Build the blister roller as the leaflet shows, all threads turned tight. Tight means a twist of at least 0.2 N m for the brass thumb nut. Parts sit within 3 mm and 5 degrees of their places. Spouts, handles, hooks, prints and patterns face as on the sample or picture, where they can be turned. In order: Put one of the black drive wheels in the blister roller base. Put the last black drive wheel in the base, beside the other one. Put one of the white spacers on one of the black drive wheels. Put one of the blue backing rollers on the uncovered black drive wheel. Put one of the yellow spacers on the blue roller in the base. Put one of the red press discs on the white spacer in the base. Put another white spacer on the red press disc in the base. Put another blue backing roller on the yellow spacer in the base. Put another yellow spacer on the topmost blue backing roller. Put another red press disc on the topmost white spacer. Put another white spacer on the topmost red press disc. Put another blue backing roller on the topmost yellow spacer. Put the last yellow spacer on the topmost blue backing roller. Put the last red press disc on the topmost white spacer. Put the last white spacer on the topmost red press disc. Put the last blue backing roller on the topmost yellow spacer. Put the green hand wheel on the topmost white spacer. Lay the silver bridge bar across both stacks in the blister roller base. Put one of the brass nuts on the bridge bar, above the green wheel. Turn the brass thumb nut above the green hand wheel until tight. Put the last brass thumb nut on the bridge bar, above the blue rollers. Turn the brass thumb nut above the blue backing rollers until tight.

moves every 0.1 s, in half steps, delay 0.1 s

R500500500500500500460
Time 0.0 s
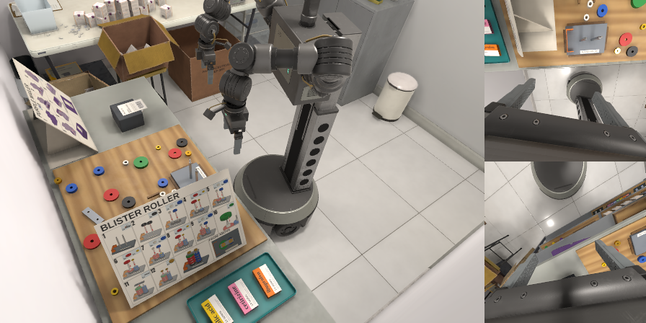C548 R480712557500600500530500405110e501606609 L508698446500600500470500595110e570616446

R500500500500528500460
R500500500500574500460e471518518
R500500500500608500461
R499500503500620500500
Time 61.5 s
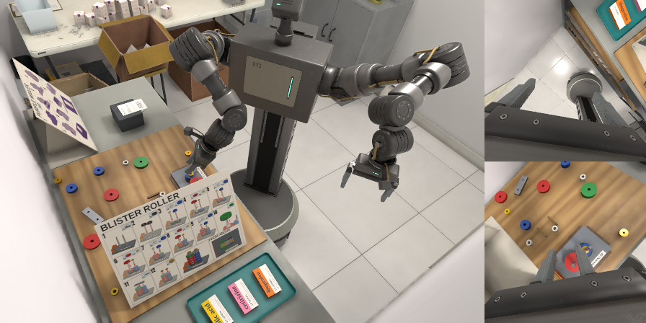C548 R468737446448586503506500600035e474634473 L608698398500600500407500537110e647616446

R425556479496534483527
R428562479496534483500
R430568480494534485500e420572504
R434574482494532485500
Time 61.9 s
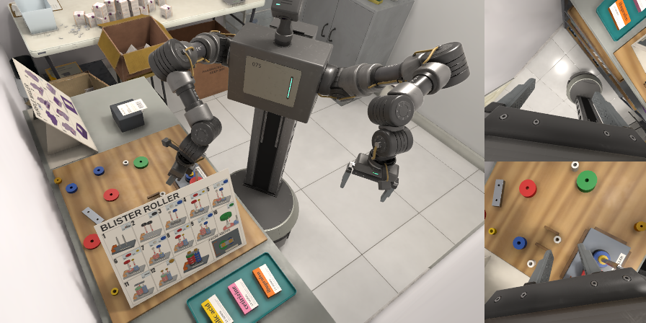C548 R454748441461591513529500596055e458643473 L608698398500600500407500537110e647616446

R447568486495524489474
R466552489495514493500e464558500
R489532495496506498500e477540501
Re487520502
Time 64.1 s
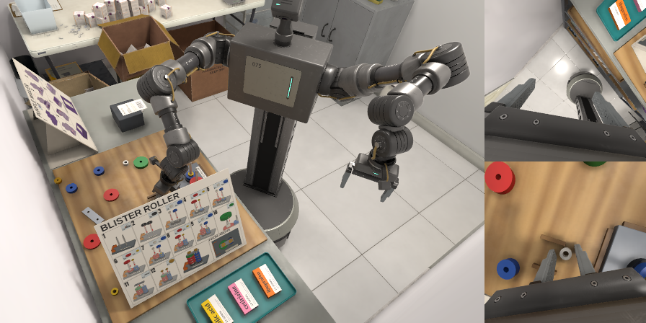C548 R445769438469594515544500590036e446666472 L608698398500600500407500537110e647616446

hold
R500500500
hold
R501492502
R501476502
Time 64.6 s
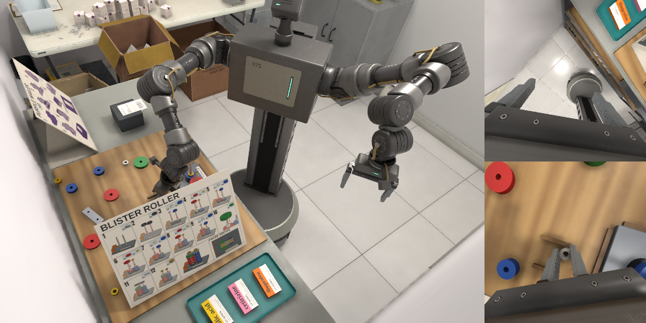C548 R445769438469594515544500590020e446666472 L608698398500600500407500537110e647616446

R515452504500494500500
R534428511500484500500
R555414516500474500500e513424513
R570410520502468499500e525418512
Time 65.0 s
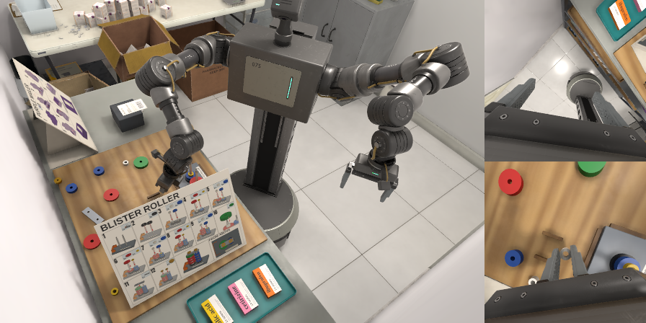C548 R449758440468594512537501593020e446659473 L607698398500600500407500537110e647616446

R578412522502464499500
R582416524503462501500
R583426523500462500500
R581438522500462500500e546438510
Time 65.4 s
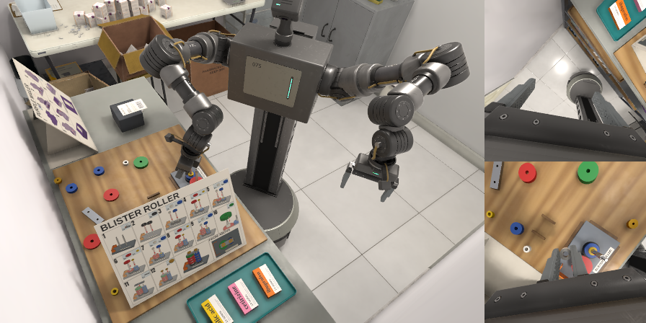C548 R464741444466594504513500599020e451643476 L608698398500600500407500537110e647616446

R567460520500470500500e547448509
R545488513502480499500e540468502
R524506507502490499500e523488499
hold
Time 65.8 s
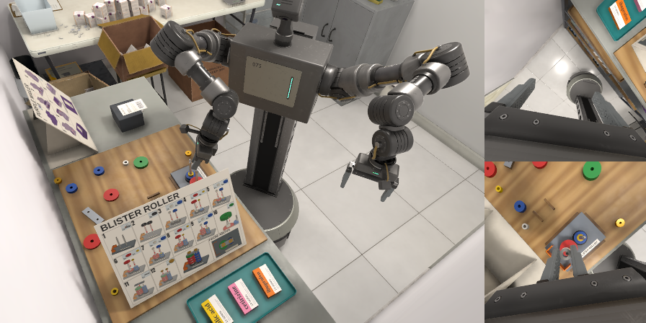C548 R476735448466594498494500600020e460633478 L608698398500600500407500537110e647616446

hold
hold
hold
R500504500500498500500
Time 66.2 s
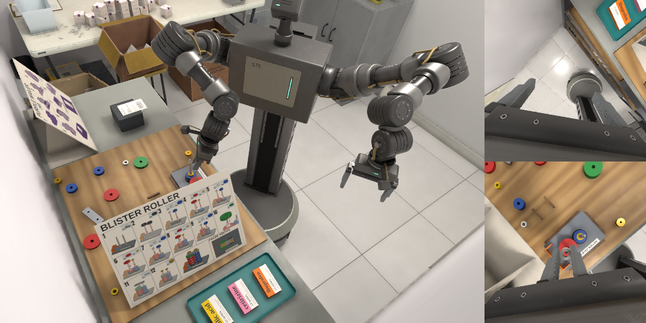C548 R476735448466594498493500600020e461632478 L607698398500600500407500537110e647616447

R500510500
R500514500
R500516500
R500522500
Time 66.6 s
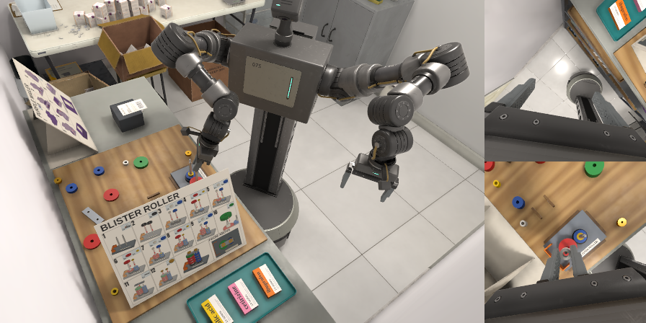C548 R477737448466594498492500600020e461634477 L608698398500600500407500537110e647616447

R500528500
R500532500
R500536500
R500550500
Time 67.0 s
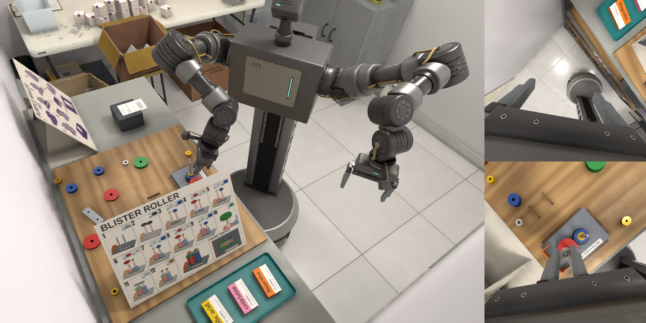C548 R477743448466594498492500600020e461638475 L608698398500600500407500537110e647616447

R500562500
R498560501e505544479
R500546500e509532484
R501532502
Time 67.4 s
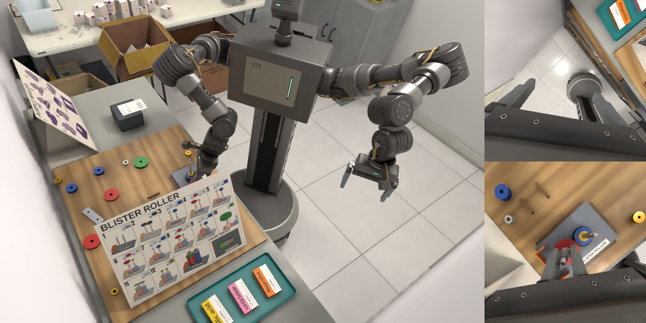C548 R476754448466594498493500600020e461646471 L607698398500600500407500537110e647616447

R501520502
hold
hold
hold
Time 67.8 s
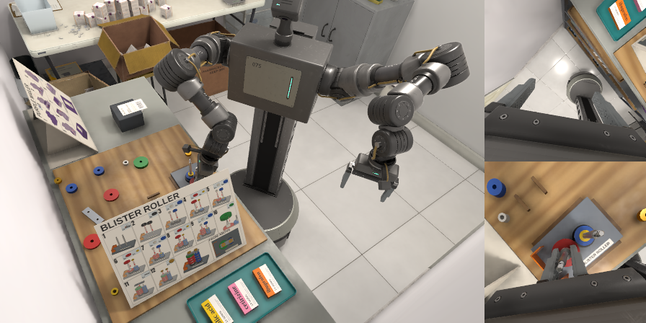C548 R477758448466594497492500600020e462650469 L608698398500600500407500537110e647616446

R500500500
hold
R500500500500500500510
R500500500500500500508
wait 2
R498490501
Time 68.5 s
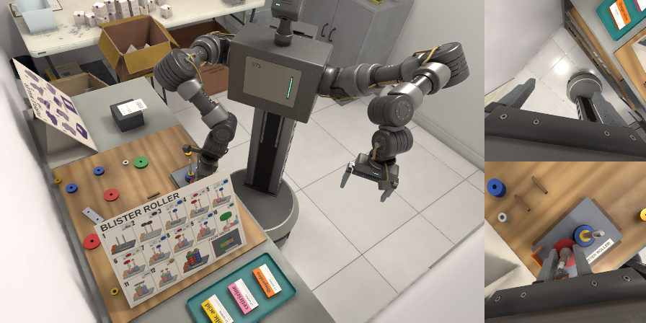C548 R477758448466594497492500600030e462650469 L608698398500600500407500537110e647616446

R498474501
R500448500
R503418501
R500406500
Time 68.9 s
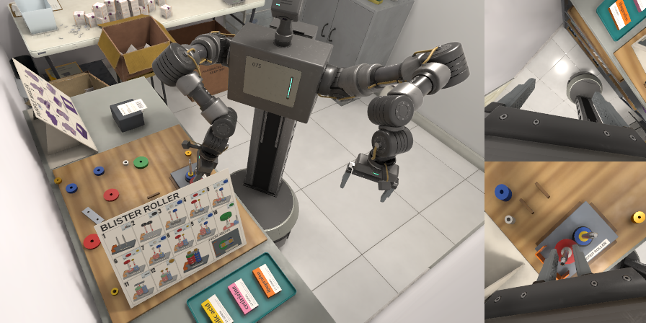C548 R477751448466594497492500600028e461646471 L607698398500600500407500537110e647616446

R497414499500498500500e501434533
R489440491499490503525
R473468478501478504500
R458492463500468507500
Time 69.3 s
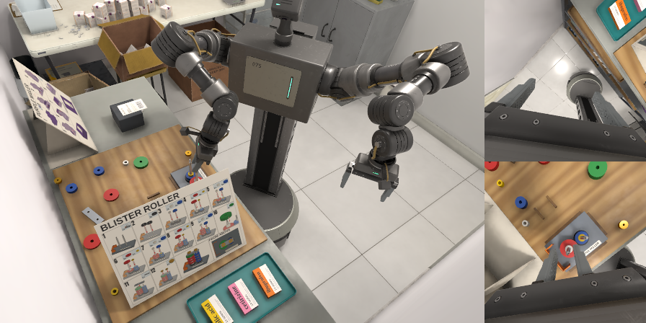C548 R475736447465594495488500599038e461633477 L608698398500600500407500537110e647616446

R448508456498462508500
R446516452498460508500
R447518454497458507500e461526503
R450520455496460508500e450534505
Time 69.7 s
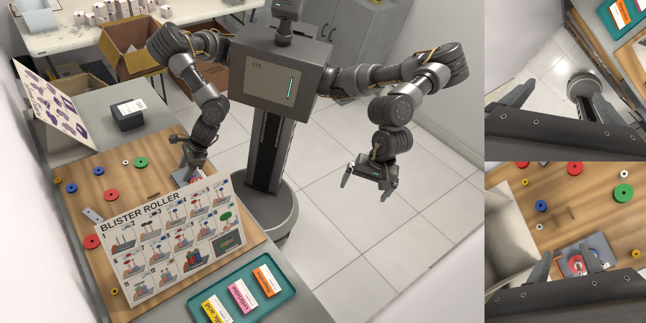C548 R467737439463592487466499594053e457634478 L608698398500600500407500537110e647616446

R448524456495460506500e437548507
R448526456495460506475e436550510
R450526455495458506500e432552515
R451528456493458507500e436550520
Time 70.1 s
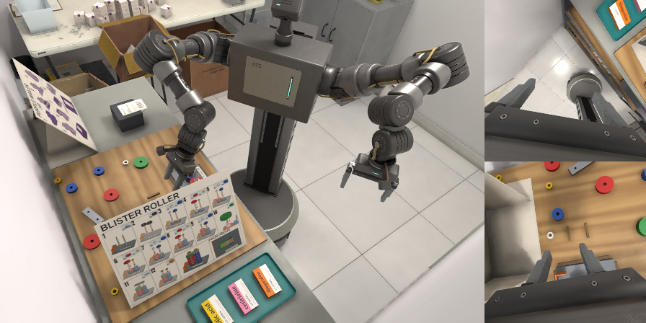C548 R457741430464590475441500581053e445642480 L608698398500600500407500537110e647616447

R451528456493458507500e430556526
R452530458492458506500e431558530
R452532458493460505500
R455534458492460503500e443550534
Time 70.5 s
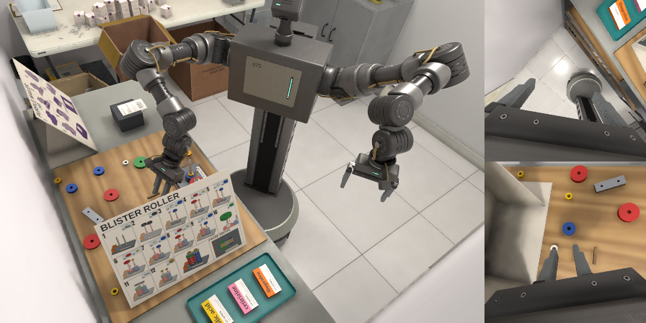C548 R446748420471587460419500558028e432653484 L608698398500600500407500537110e647616446

R455536458491458504500e441560538
R459538461491460504500
R461540464492460503500
R471536471493466500525
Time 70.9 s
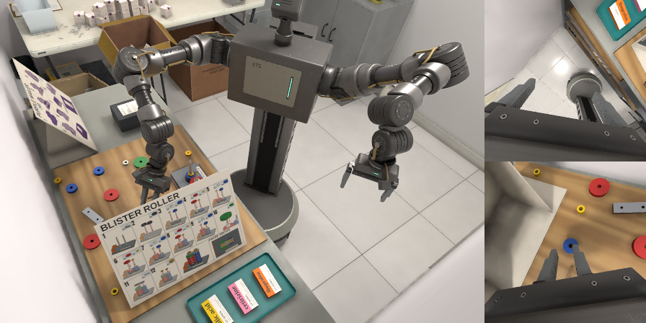C548 R437755411481584449406499534028e421663490 L607698398500600500407500537110e647616446

R483530482493474500500e476536521
R494520492496486501500e484528516
R501508497
R500500500500498500500
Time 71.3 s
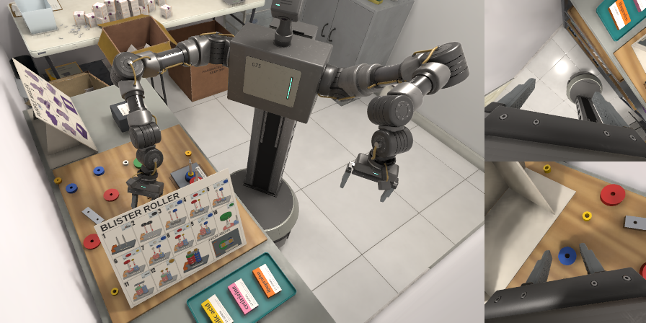C548 R433761408489582444402500519053e417670494 L607698398500600500407500537110e647616447

hold
hold
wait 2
R503510501
R503522501499500498500
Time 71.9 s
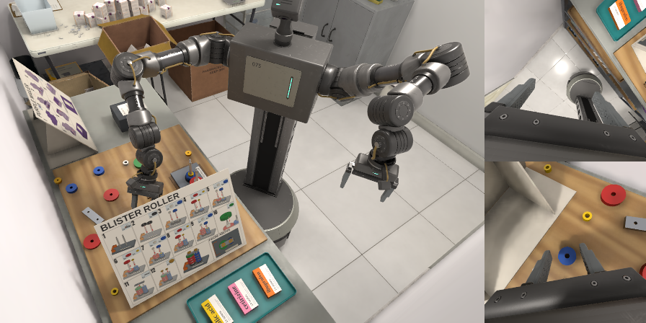C548 R433761408489582444402500519053e416671495 L607698398500600500407500537110e647616446

R503532501
R500532500
R500526500
R500518500
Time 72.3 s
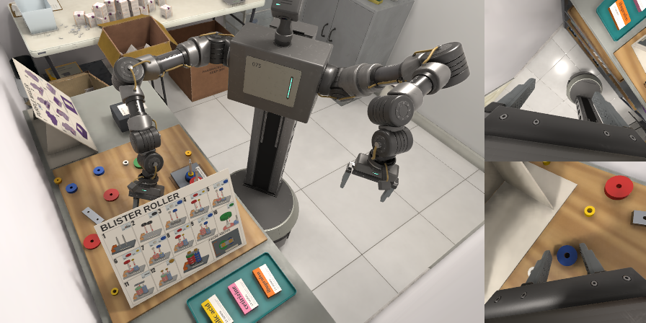C548 R434766408490582444402500519053e417675494 L607698398500600500407500537110e647616446

hold
R500502500
hold
R499500503500500500460
R500500500500500500460
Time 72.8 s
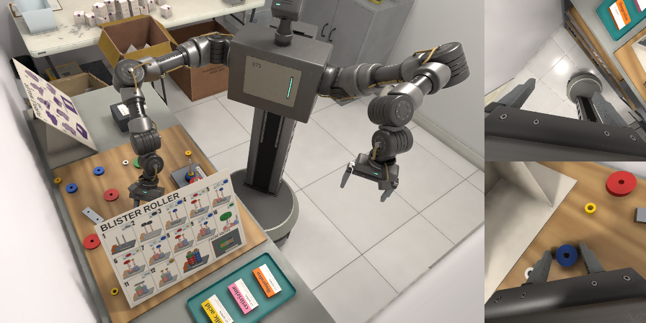C548 R434769408490582444402500519053e417676494 L608698398500600500407500537110e647616446

R500500500500500500460
R500500500500500500460
R501500502500500500463
hold
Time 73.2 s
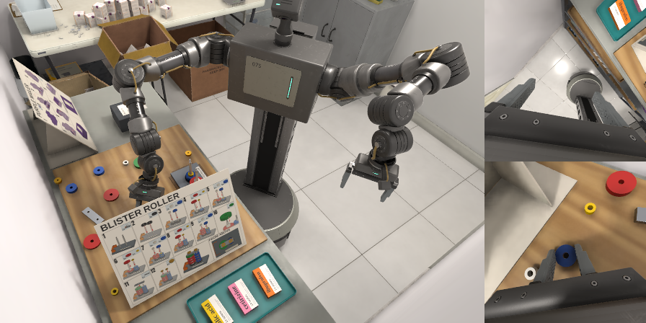C548 R434769408489582444402500519036e417676494 L608698398500600500407500537110e647616446

R501492502
R502478503500498500500
R511460512500490500500
R525448529500476500500
R537444543500466500500
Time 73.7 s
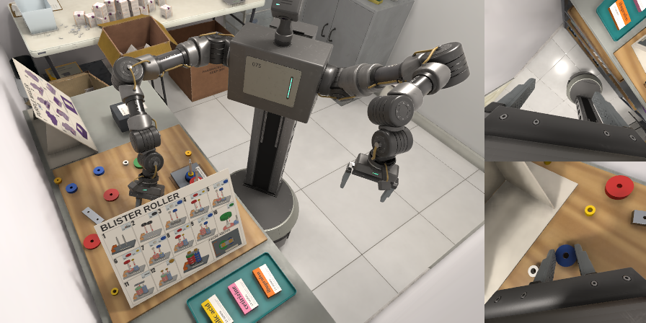C548 R434766409490582443402500518036e416674495 L607698398500600500407500537110e647616446

R539448551500462500500
R543452553500460500500e468478553
R543456553502458499500e470488552
R542460551502458499500e475484549
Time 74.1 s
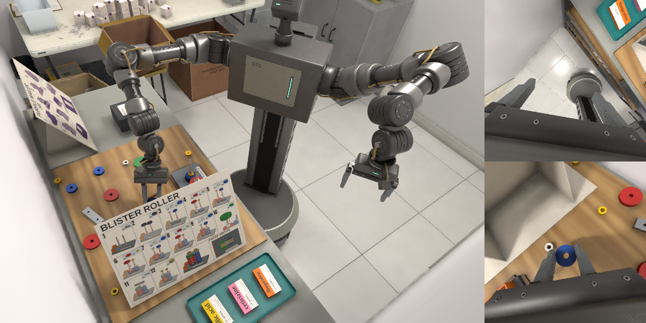C548 R442754419505582442400500492036e409667505 L607698398500600500407500537110e647616446

R542462551500458500500e481478542
R544464554500458500500
R544462554500458500500
R543466553502460499500
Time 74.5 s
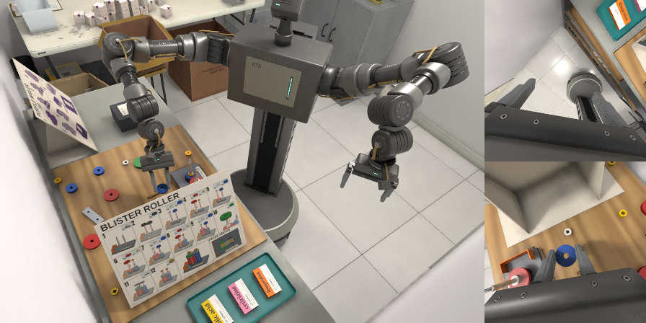C548 R450747429520582446407499464036e405663514 L607698398500600500407500537110e647616446

R543468553502460499500
R542470551500460500500
R542470554500458500500
R543472556500458500500e497478521
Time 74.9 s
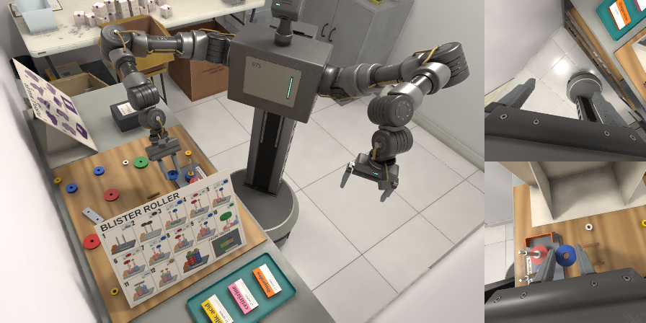C548 R459740440534582454420500439036e403660520 L607698398500600500407500537110e647616446

R542474554502458499500
R541478552502460499500
R541482549502462499500
R535494544500468500500
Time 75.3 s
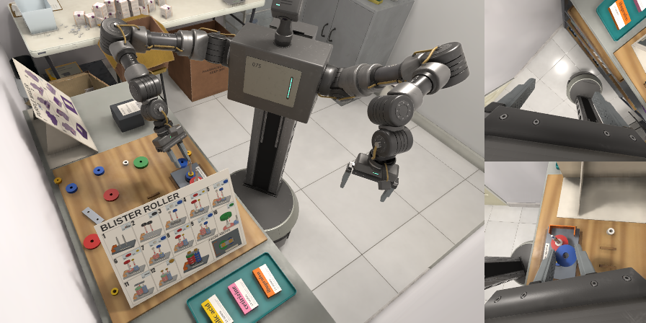C548 R467735451546582466441500419036e402656524 L608698398500600500407500537110e647616447

R523506530500476500500
R512510518500486500500
R505506507
hold
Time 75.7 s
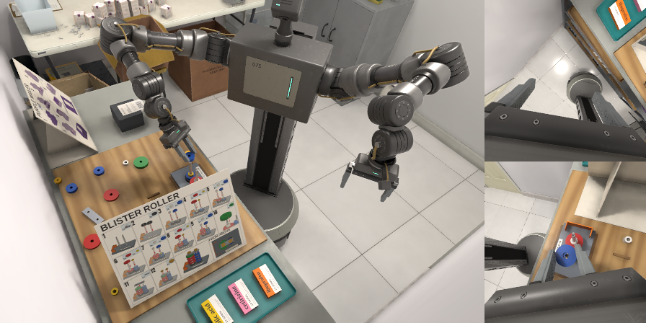C548 R472735458551582475456500410036e402656524 L608698398500600500407500537110e647616447

hold
R502504499
R502510499
R500514500
R500516500
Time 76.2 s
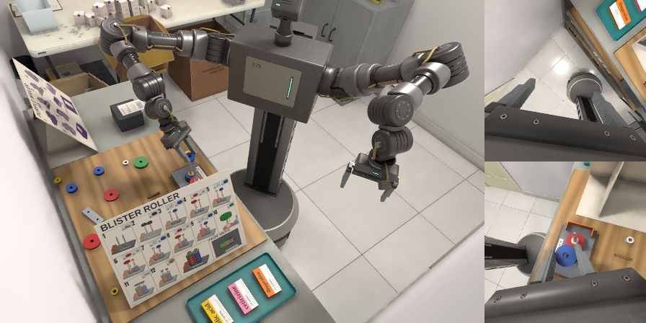C548 R473736458551582475456500410036e402657523 L608698398500600500407500537110e647616447

R500520500
R500526500
R500532500e500514490
R500538500e499516491
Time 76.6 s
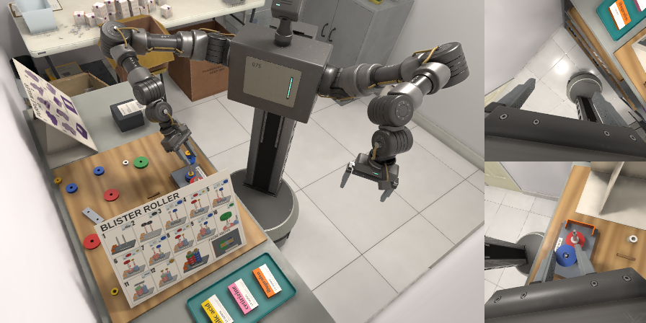C548 R473740458551582475456500410036e402659522 L608698398500600500407500537110e647616447

R500550500e501526484
R500560500e498536487
R500558500e500536486
R501548502e499534491
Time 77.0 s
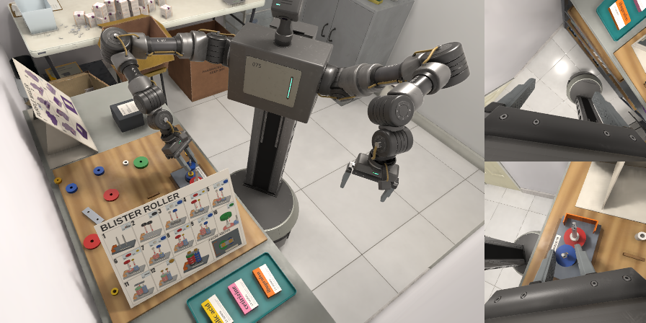C548 R473749457551582475456500410036e402664520 L608698398500600500407500537110e647616446

R501532502e500520493
R500522500e499514496
R500510500e501506497
Re498502501
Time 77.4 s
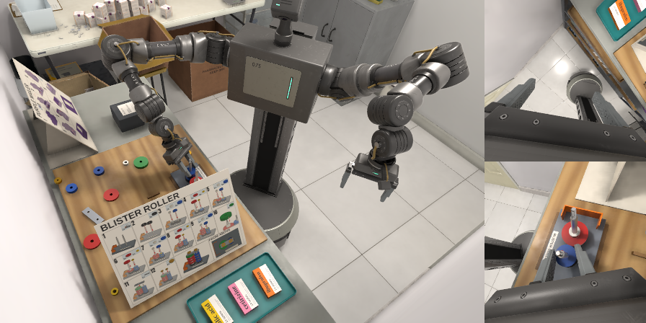C548 R473757458551582475456500410036e402669518 L607698398500600500407500537110e647616447

hold
hold
R500500500502500499511
hold
hold
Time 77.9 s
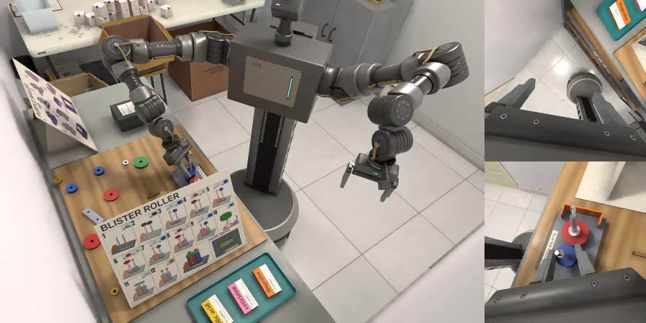C548 R473757458552582475456500410036e402669518 L607698398500600500407500537110e647616446

hold
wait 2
R500492500
R500478500
R500452500
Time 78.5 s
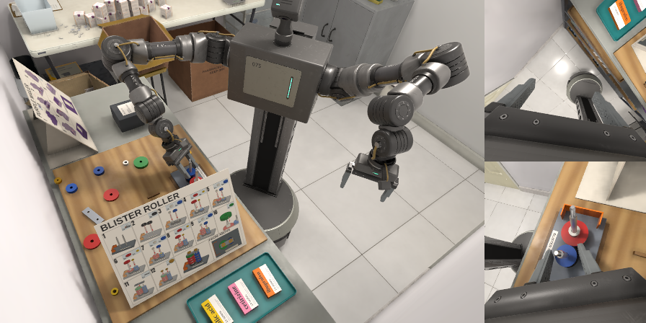C548 R473757458552582475456501410047e402669518 L607698398500600500407500537110e647616446

R500424500
R500408500e500440524
R500412500e501442523
R489436488500504500489
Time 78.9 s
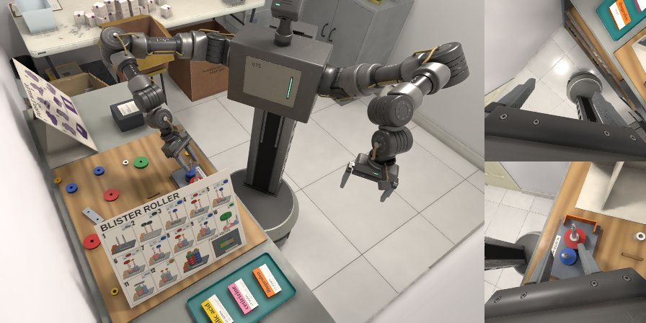C548 R472746457552582475456500410047e402661521 L607698398500600500407500537110e647616446

R471462469500510500500
R450488445500518500500
R434506424500524500500
R424516414500530500500
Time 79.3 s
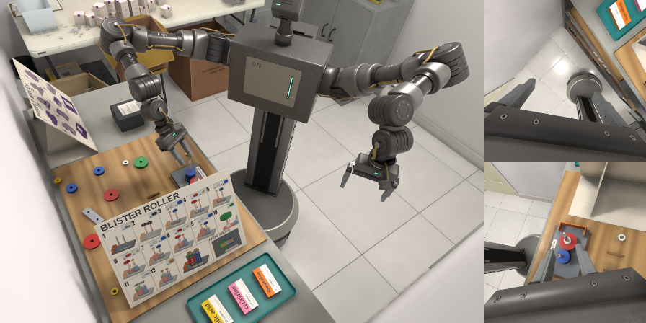C548 R469735454550582473452500412039e402656523 L608698398500600500407500537110e647616446

R422522410500532500500e509514470
R423526412500530500500e513514462
R423530412498530501500
R421532413498530501511
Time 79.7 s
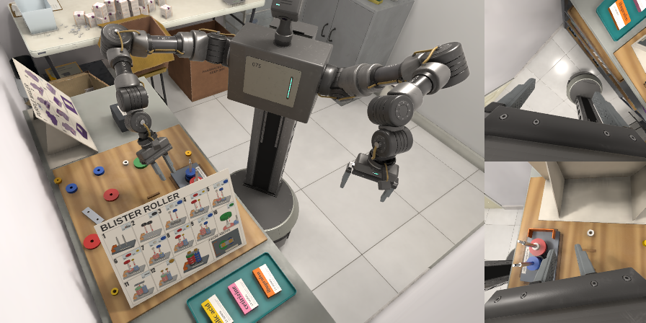C548 R453739434544582463434501425036e404659517 L607698398500600500407500537110e647616446

R421534413498530501500
R421534413498530501500
R424536414498530501500
R424538414498530501500
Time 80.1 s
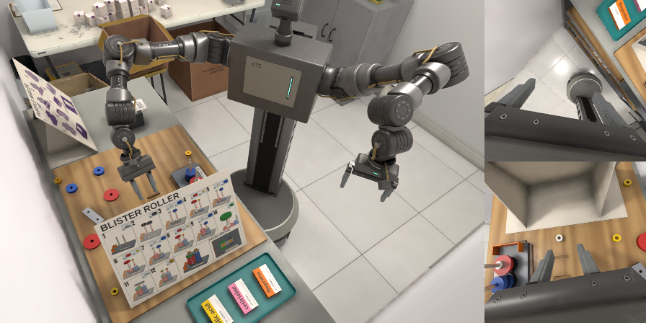C548 R439744419536582456422501438044e408665508 L607698398500600500407500537110e647616447

R425542415499530503500
R428546419501530502500
R431550424500528500500
R447546440498522501489
